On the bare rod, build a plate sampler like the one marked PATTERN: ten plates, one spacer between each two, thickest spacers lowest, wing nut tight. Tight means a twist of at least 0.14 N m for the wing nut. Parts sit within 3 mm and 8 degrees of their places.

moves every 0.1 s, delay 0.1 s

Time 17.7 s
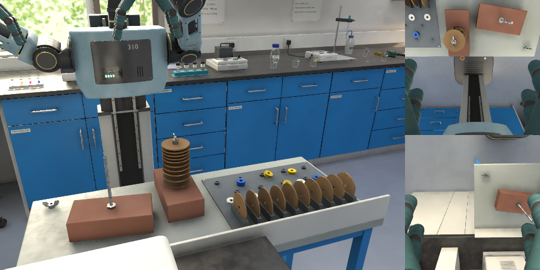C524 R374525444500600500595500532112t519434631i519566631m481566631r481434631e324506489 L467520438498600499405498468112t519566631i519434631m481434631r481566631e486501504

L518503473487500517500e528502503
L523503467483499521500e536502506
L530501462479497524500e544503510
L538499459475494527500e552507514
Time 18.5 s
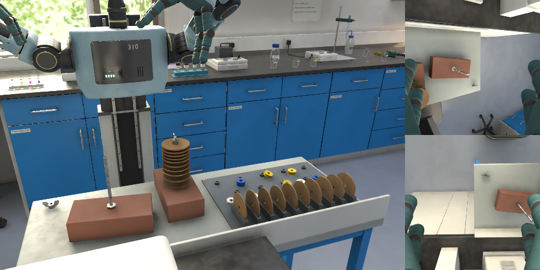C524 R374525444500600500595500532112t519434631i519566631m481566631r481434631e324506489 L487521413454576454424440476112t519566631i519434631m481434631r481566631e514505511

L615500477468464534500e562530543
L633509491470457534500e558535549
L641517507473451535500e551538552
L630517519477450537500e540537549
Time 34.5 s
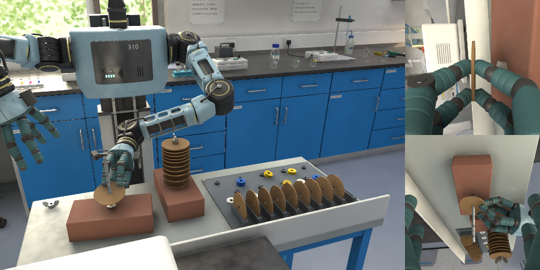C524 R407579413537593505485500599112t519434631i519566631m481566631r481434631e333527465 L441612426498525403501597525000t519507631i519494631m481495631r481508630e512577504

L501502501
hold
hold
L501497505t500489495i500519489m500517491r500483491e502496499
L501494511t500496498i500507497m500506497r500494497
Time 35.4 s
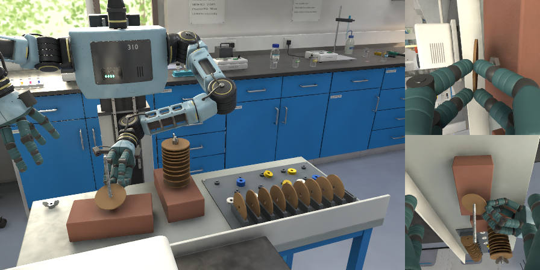C524 R407579413538593505485500599112t519434631i519566631m481566631r481434631e333527465 L442608433497528404501596528001t519509631i519492631m481493631r481510630e516574505

L521433521500510488500t500515500m500483500e538454507
L532430515500516482500r500511500e551441520
L541432514501520477500
L545437515501522474500
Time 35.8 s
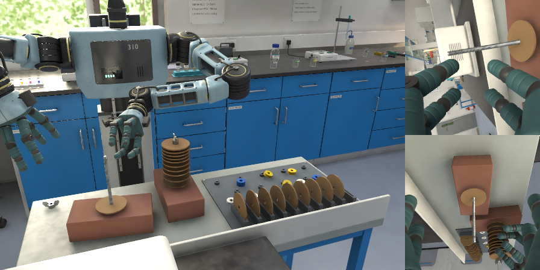C524 R407580413538593506485500599112t519434631i519566631m481566631r481434631e333527465 L448589439491530405515595528031t519524631i519477632m481477631r481524631e527561507

L546446516501523473500
L546455516501524473500m500499500
L547467515502524474500
L547478515502524475500e521472570
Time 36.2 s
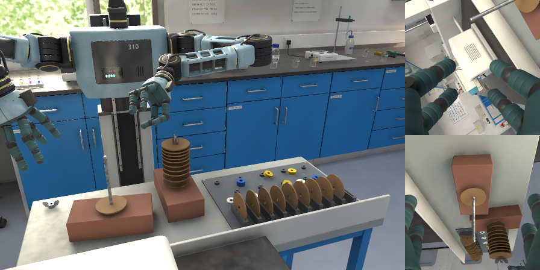C524 R407579413537593505485500599112t519434631i519566631m481566631r481434631e333527465 L465568445474539411555581519035t519525631i519475631m481475631r481525631e547538534

L548491515501524475500
L550503515501524475500
L553517515501524474500
L555528516501524474500
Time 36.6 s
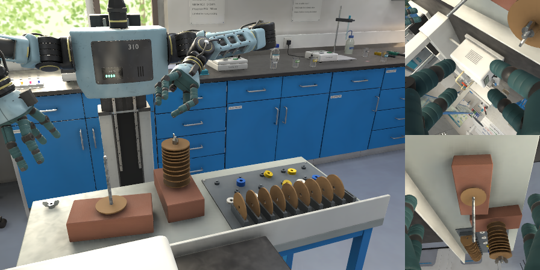C524 R407579413538593505485500599112t519434631i519566631m481566631r481434631e333527465 L480566450465549420578562504035t519525631i519475631m481475631r481525631e550535551

L556538517501524475500
L557546518501523475500
L556553518502522476500
L555557518502520477500
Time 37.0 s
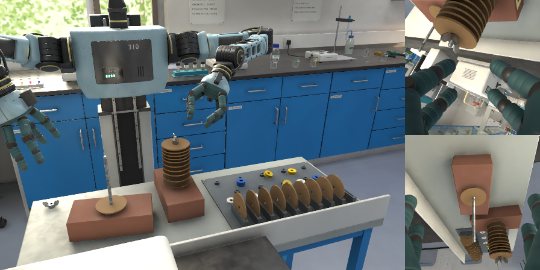C524 R408579413537593505485500599112t519434631i519566631m481566631r481434631e333527465 L499578456461562432591536480035t519525631i519475631m481475631r481526631e551541564

L554559517502519478500
L552561516501518479500
L545563513501516481500
L535562509501512484500
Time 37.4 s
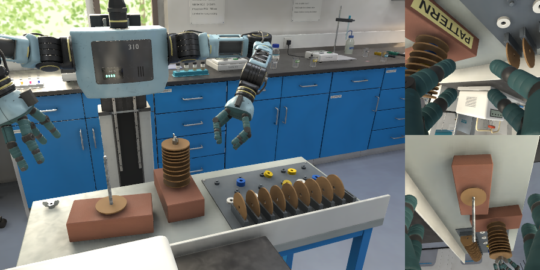C524 R408579413537593505485500599112t519434631i519566631m481566631r481434631e333527465 L520602463464574443589510456035t519525631i519475631m481475631r481526631e550546569

L520554503501507489500
L507544498501503494500
L500526496
L499512498
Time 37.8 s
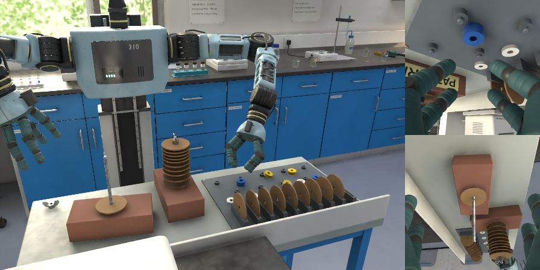C524 R408579413537593505485500599112t519434631i519566631m481566631r481434631e333527465 L527620464467579448585500447035t519525631i519475631m481475631r481526631e551547563

hold
hold
hold
hold
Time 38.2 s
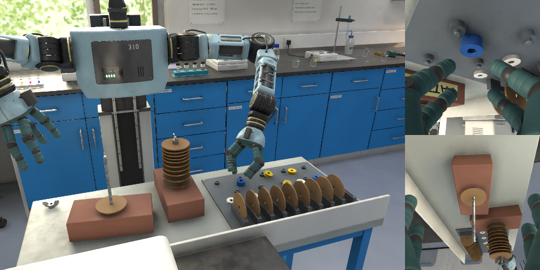C524 R408579413537593505485500599112t519434631i519566631m481566631r481434631e333527465 L527622464468579448585500448035t519525631i519475631m481475631r481526631e551547562

hold
L498499500
L497499500
hold
hold
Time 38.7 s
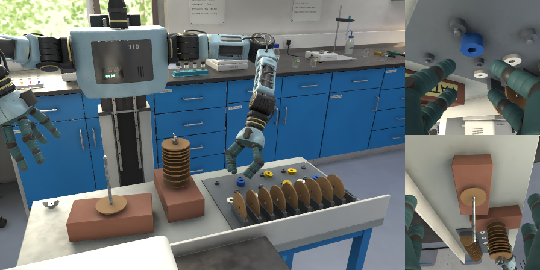C524 R408579413537593505485500599112t519434631i519566631m481566631r481434631e333527465 L526622463468579448585500448035t519525631i519475631m481475631r481526631e551547562

hold
L499506501
L499513500
L499518499
L499518499
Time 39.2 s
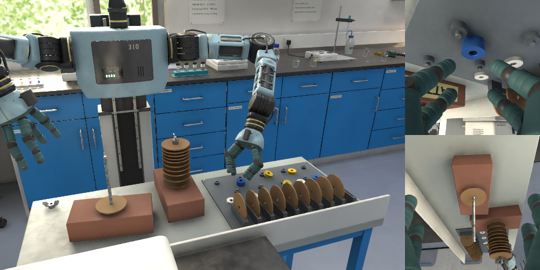C524 R408579413537593505485500599112t519434631i519566631m481566631r481434631e333527465 L526625463468579448585500448035t519525631i519475631m481475631r481526631e551547560

L499512500
hold
hold
hold
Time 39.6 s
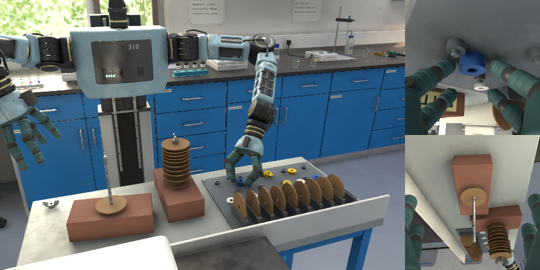C524 R408579413537593505485500599112t519434631i519566631m481566631r481434631e333527465 L526629463468579448585500448035t519525631i519475631m481475631r481526631e551548558

hold
Lt500494500i500506500m500506500r500495500
Lt500497500i500503499m500503499r500498500
Lt500495499i500509498m500509498r500492499
Lt500492497i500515495m500514495r500486496
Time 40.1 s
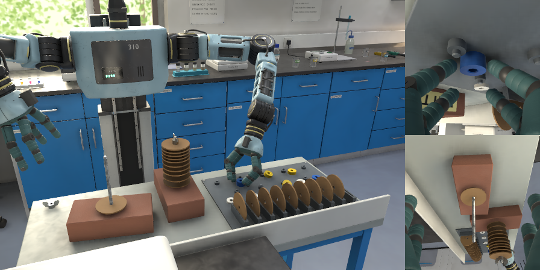C524 R408579413537593505485500599112t519434631i519566631m481566631r481434631e333527465 L526629463468579448585500448029t519522631i519477631m481478631r481523631e551548558

Lt500491497i500516495m500515495r500485495
Lt500493498i500511497m500509497r500491497
L499495501t500496500i500506499m500499501r500501501
L500483503t500497500i500504500m500495503r500506503
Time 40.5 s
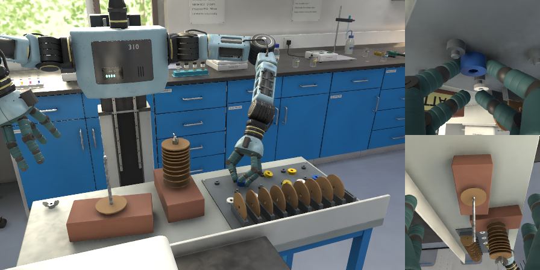C524 R408579413537593505485500599112t519434631i519566631m481566631r481434631e333527465 L526629463468579448585500448022t519520630i519482630m481491627r481510627e551548558

L501467504i500505499
L497449503r500503501
L489436500t500496499i500507498m500500499r500499500
L475433491500501500500t500495499i500509497m500502499r500497499
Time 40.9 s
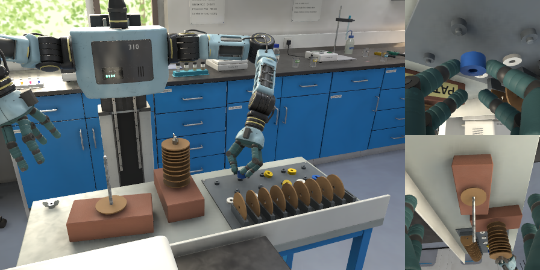C524 R408579413537593505485500599112t519434631i519566631m481566631r481434631e333527465 L526617464468579447586500448023t519520631i519481631m481487629r481515629e551546565

L463435483t500494498i500510496m500504498r500496498
L454439476t500493498i500512496m500505499r500495498
L450441473t500492497i500513495m500505498r500495498e499477462
L448443472r500496498e496471457
